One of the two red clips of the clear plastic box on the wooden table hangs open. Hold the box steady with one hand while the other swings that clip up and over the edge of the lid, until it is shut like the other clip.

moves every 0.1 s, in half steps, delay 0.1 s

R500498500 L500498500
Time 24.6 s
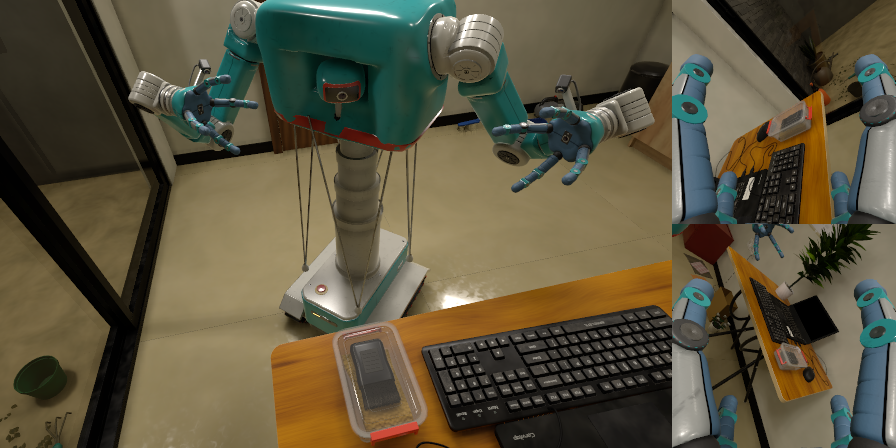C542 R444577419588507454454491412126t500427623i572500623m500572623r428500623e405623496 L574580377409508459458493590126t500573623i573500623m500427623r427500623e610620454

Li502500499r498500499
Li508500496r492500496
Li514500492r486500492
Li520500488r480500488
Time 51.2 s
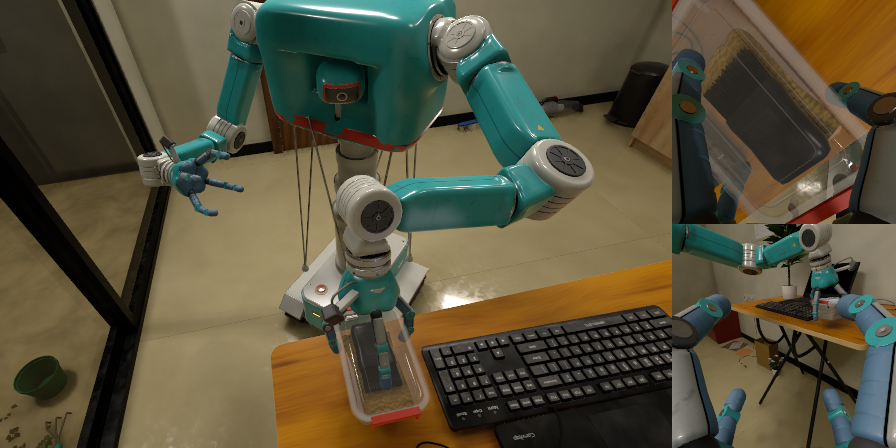C542 R433608407585488449473573438105t500441623i559500623m500559623r441500623e413629501 L506625319502595468402495480086t500549622i578500621m500449622r425500622e573582361

L502530492
L502518498
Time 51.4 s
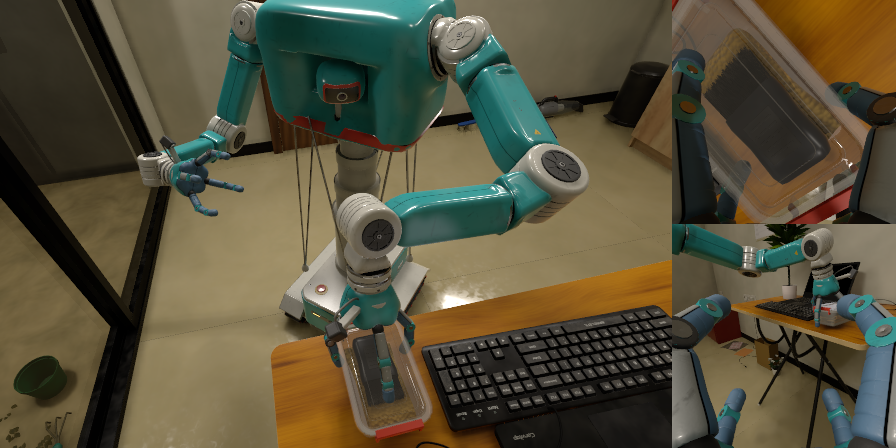C542 R433608407585488449473573438105t500441623i559500623m500559623r441500623e413629501 L506628318502594467402495479086t500549622i578500621m500449622r425500622e572583362

L502510500
L502508502
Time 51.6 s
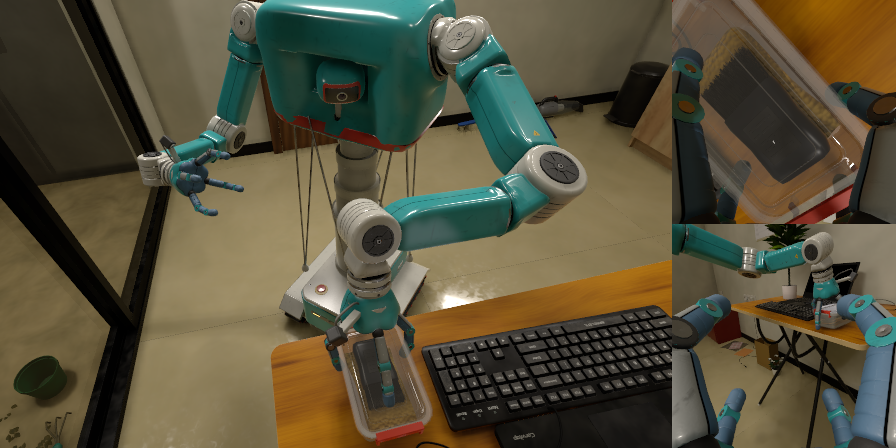C542 R433608407585488449473573438105t500441623i559500623m500559623r441500623e413629501 L506629318502594466402495480086t500549622i579500620m500449622r425500622e572584362

L502506502
hold
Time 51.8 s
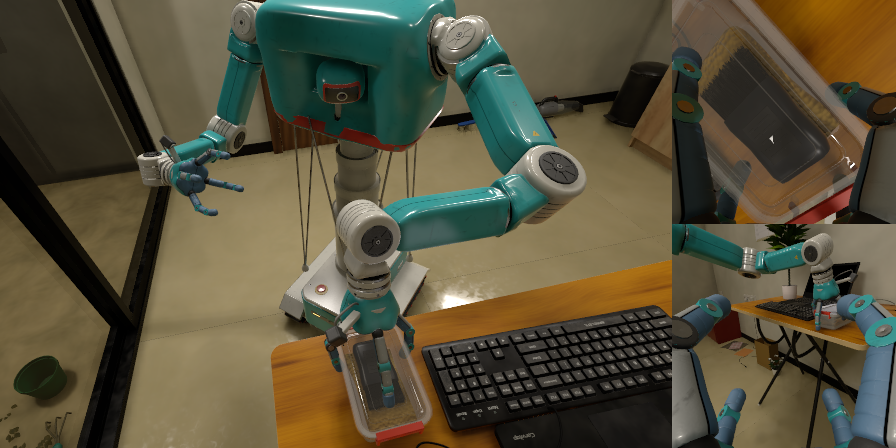C542 R433608407585488449473573438105t500441623i559500623m500559623r441500623e413629501 L506630318503594466402496480086t500549622i580500620m500449622r425500622e572584362

hold
hold
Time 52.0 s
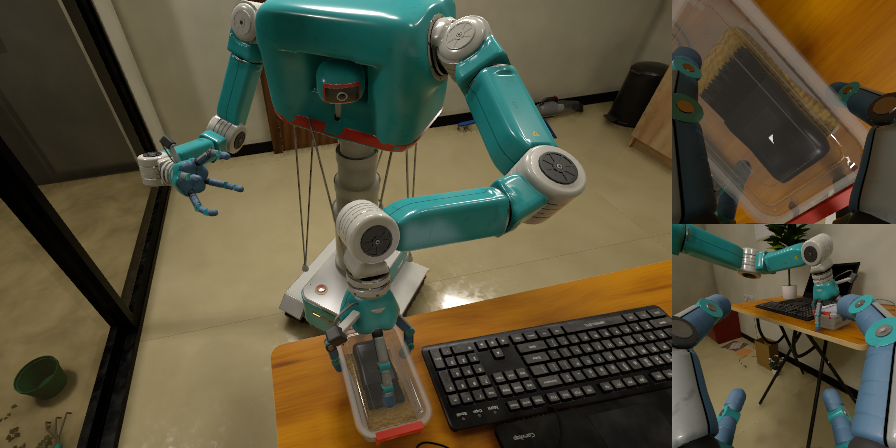C542 R433608407585488449473573438105t500441623i559500623m500559623r441500623e413629501 L506630318503594465402496480086t500549622i580500620m500449622r425500622e572584362

hold
R502496500
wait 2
Lt500477498i498500501m500542489
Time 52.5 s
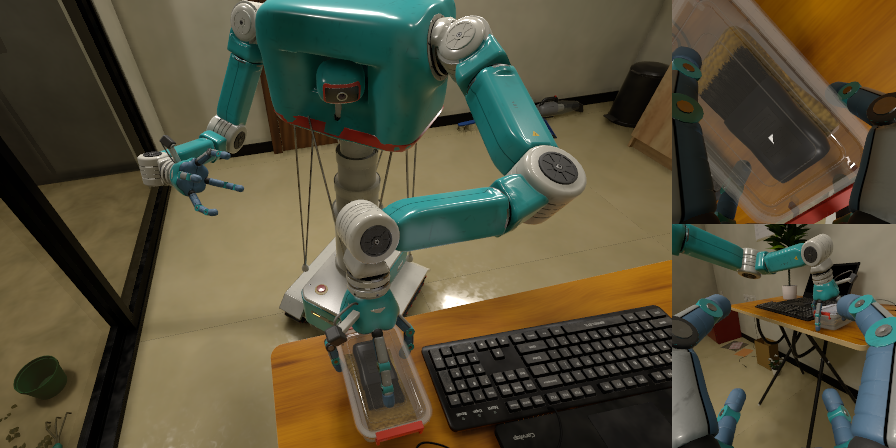C542 R433608407585488449473573438105t500441623i559500623m500559623r441500623e413629501 L506630318503594465402496480086t500549622i580500620m500449622r425500622e572584362

Lt500490500i499500501m500520499
L502500502t500501500i499500500m500500501
Lt500501500i499500500m500498500e502508504
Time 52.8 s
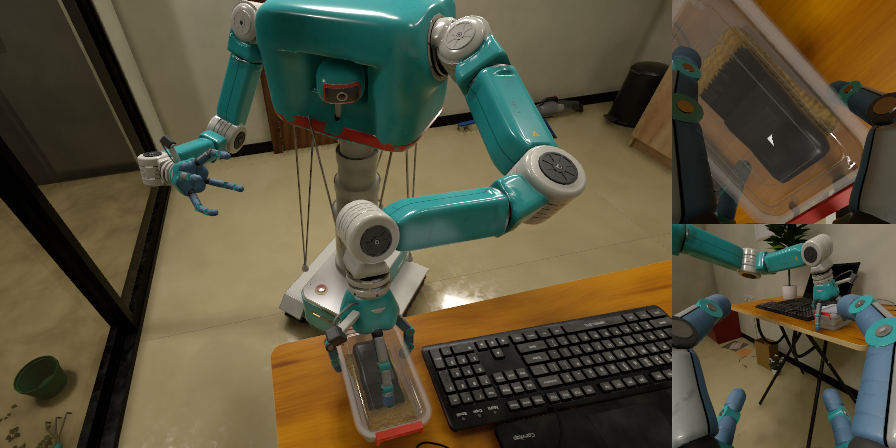C542 R433608407585488449473573438105t500441623i559500623m500559623r441500623e413629501 L506630318503594465402496480088t500550622i580500620m500449623r425500622e572584362

L502498500t500502500m500498500
L502496502t500502501m500497500
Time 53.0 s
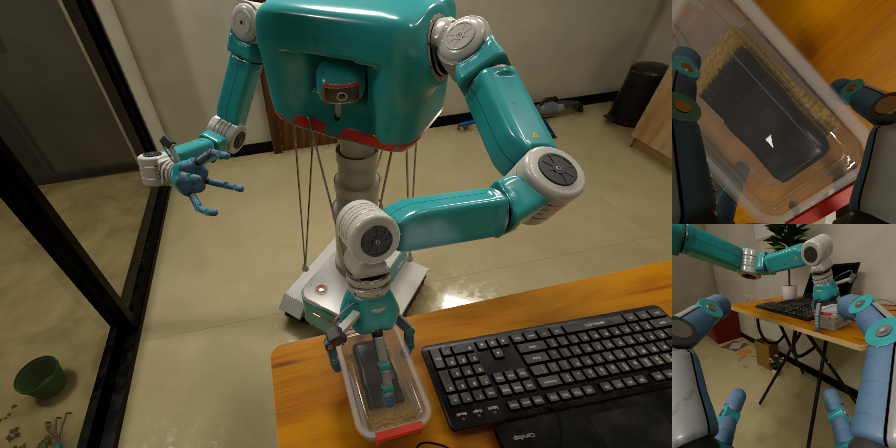C542 R433608407585488449473573438105t500441623i559500623m500559623r441500623e413628501 L506630318503594466402495480093t500552622i580500619m500446623r425500622e572584362

L502496502502500502500t500512502i506500497m500487500r492500496
L502494502t500518501i507500496m500478499r487500493
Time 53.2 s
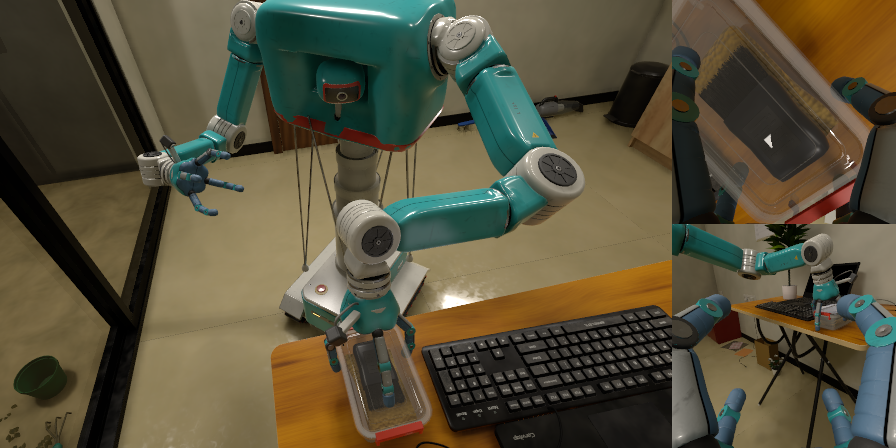C542 R433608407585488449473573438105t500441623i559500623m500559623r441500623e413628501 L506630318502594466402495480100t500556623i581500619m500442623r424500621e572585362

L500488502i512500493m500483500r486500492
R500496502 L500480504t500509500i511500492m500492500r488500492
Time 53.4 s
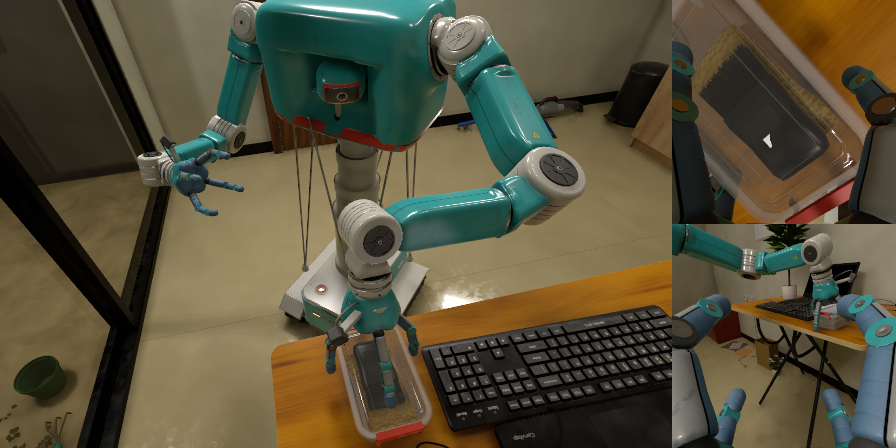C542 R433608407585488449473573438105t500441623i559500623m500559623r441500623e413628501 L506630319502594467402495480124t500567624i585500617m500430623r416500618e573585362

L500466506t500503500i509500493m500501501r491500493
L500454510t500501500r493500495
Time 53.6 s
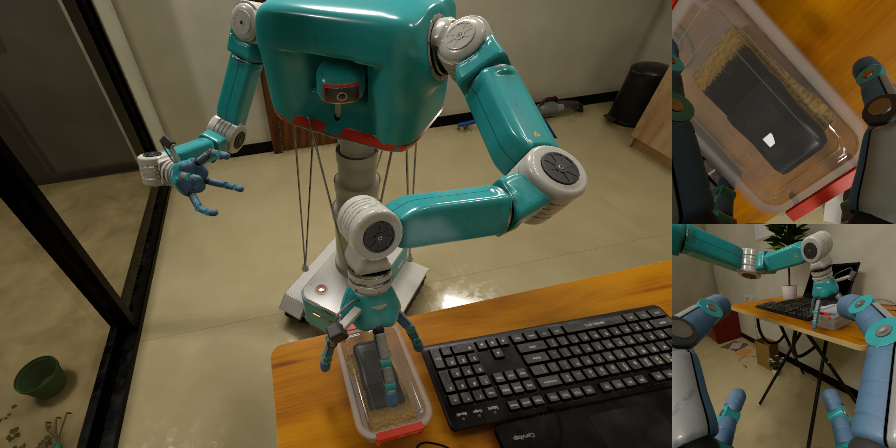C542 R433608407585488449473573438105t500441623i559500623m500559623r441500623e413628501 L506627319502594467402495480126t500572623i592500612m500425623r410500613e573584362

L505442520496500502500
L513436532492500504500
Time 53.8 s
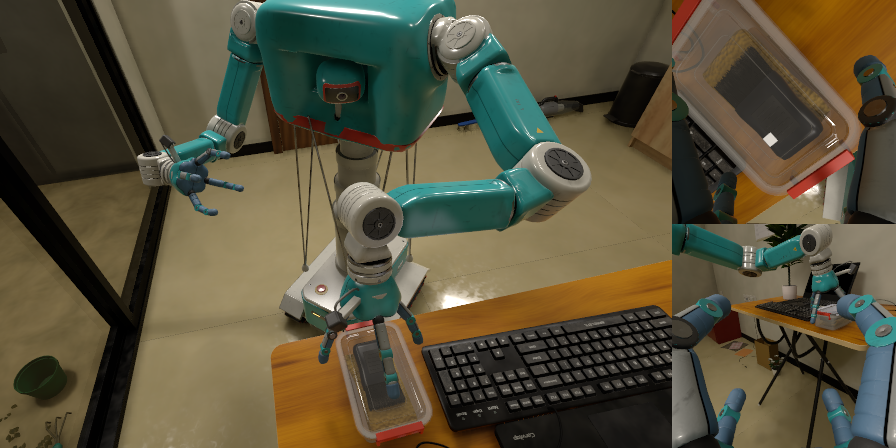C542 R433608407585488449473573438105t500441623i559500623m500559623r441500623e413628501 L506622320502594467402495480126t500572623i595500609m500427623r405500610e573582361

L524438553486500508500t500501500i501500499r499500499
L534444571480500509500
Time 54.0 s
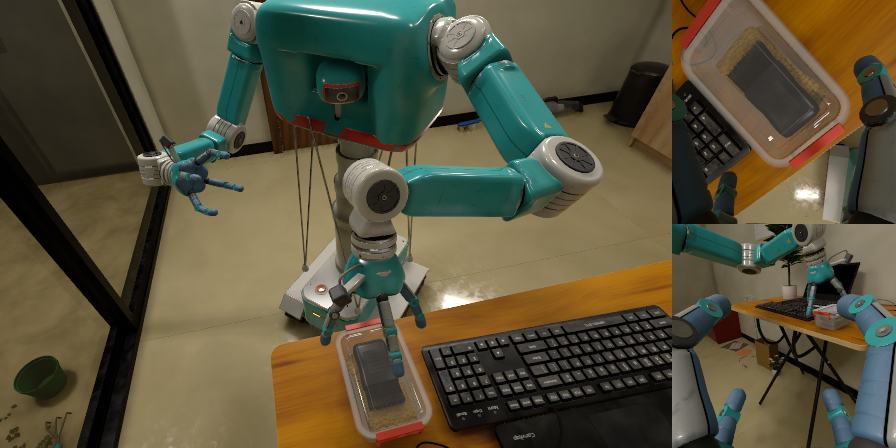C542 R433608407585488449473573438105t500441623i559500623m500559623r441500623e413628501 L507615324500593463402492480126t500572623i596500609m500427623r405500610e576580361

L535450575478500511500
L532456567480500509500
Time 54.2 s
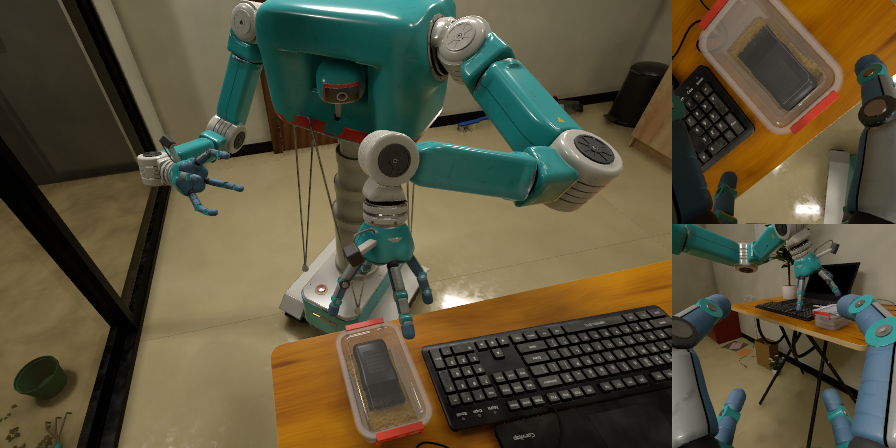C542 R433608407585488449473573438105t500441623i559500623m500559623r441500623e413628501 L511609332496589455403486481126t500573623i596500609m500427623r405500610e582578362

L522468549486500508500
L515480531492500504500
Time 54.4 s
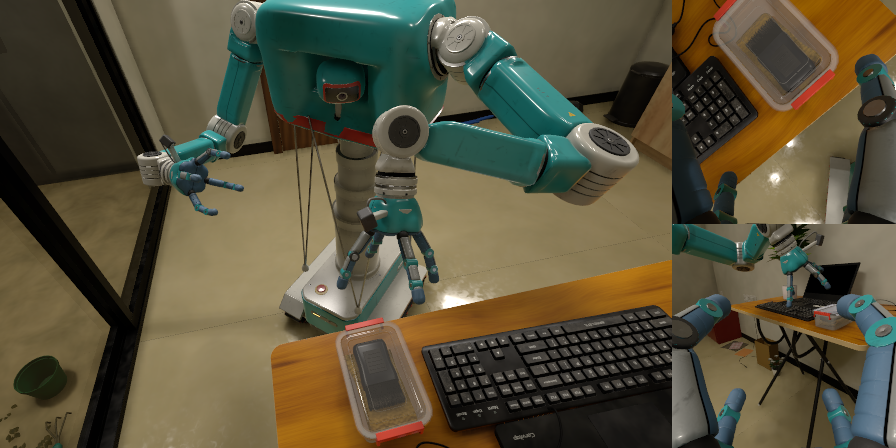C542 R433608407585488449473573438105t500441623i559500623m500559623r441500623e413628501 L514605338493585448403481483126t500573623i596500608m500427623r405500610e588576364

L508490514496500502500
hold
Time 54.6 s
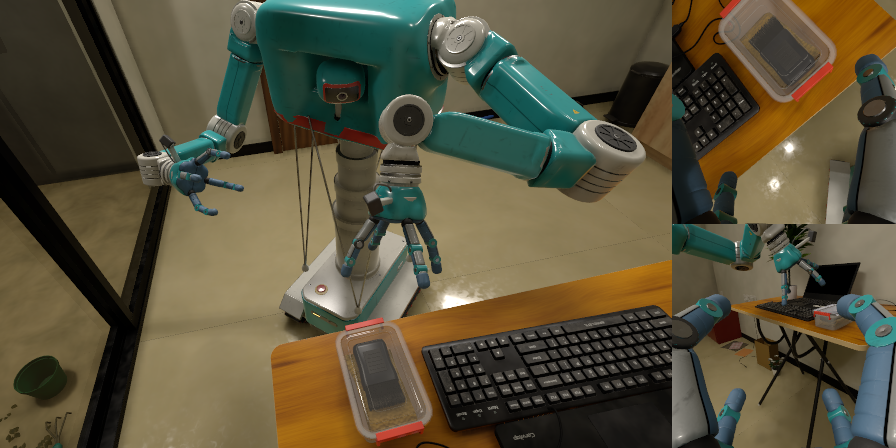C542 R433608407585488449473573438105t500441623i559500623m500559623r441500623e413628501 L515603341491584446404479483126t500573623i596500608m500427623r405500610e590576365

L500498502
hold
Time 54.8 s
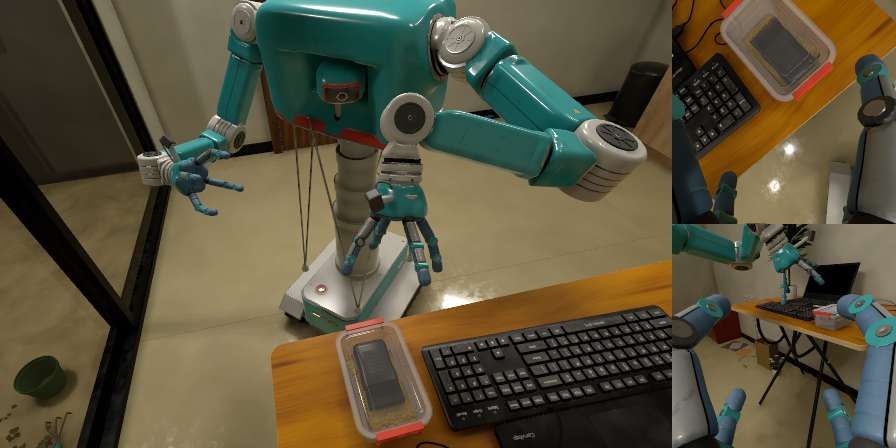C542 R433608407585488449473573438105t500441623i559500623m500559623r441500623e413628501 L516603341491584446404479483126t500573623i596500608m500427623r405500610e591576365

hold
hold
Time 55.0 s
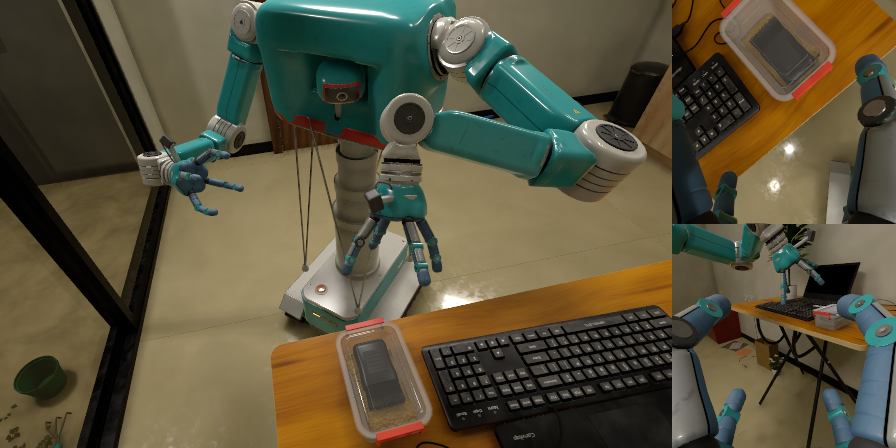C542 R433608407585488449473573438105t500441623i559500623m500559623r441500623e413628501 L516603341491584446404479483126t500573623i596500608m500427623r405500610e591576365

hold
hold
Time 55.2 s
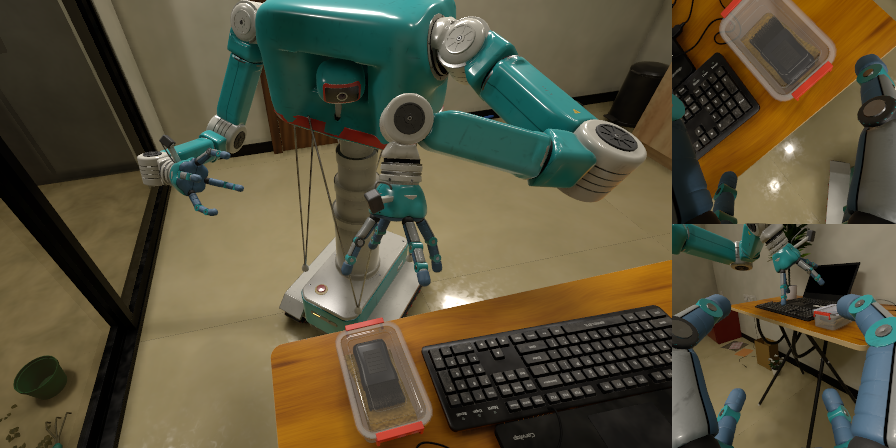C542 R433608407585488449473573438105t500441623i559500623m500559623r441500623e413628501 L516603341491584446404479483126t500573623i596500608m500427623r405500610e591576365

hold
hold
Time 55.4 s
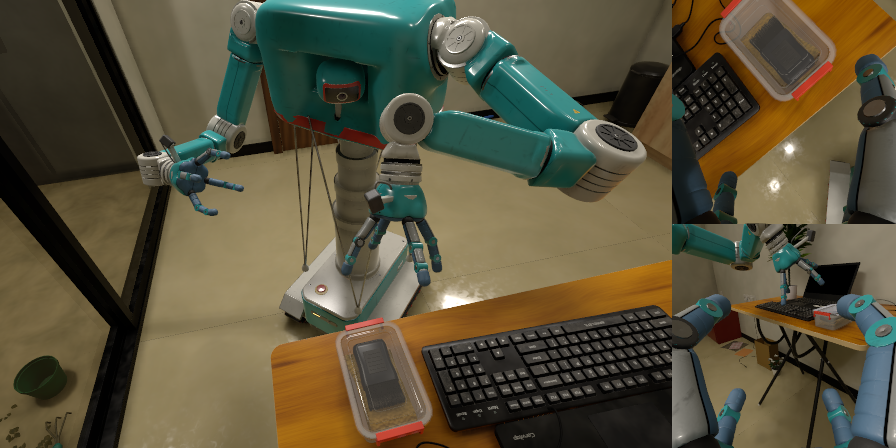C542 R433608407585488449473573438105t500441623i559500623m500559623r441500623e413628501 L516603341491584446404479483126t500573623i596500608m500427623r405500610e591576365

done
